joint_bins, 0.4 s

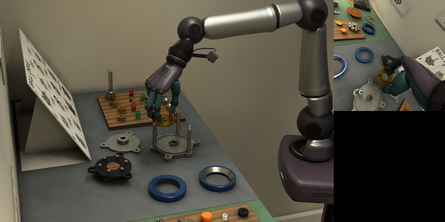R joints 19 12 36 86 17 55 -42, 523 178 137, 0 0 -100, 64 77 0, 49, tips 15 14 125, 23 78 125, 6 78 125, -10 41 58, -21 41 53. Torso joints 493. Base. Camera 454 1466 844, 4 -88 -48, -100 -6 3

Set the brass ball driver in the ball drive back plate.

148 125 124 162 153 118 74 90 128 128 128 128 128 128 128 128 128 128 128 128 128 128 128 128 128 128 128
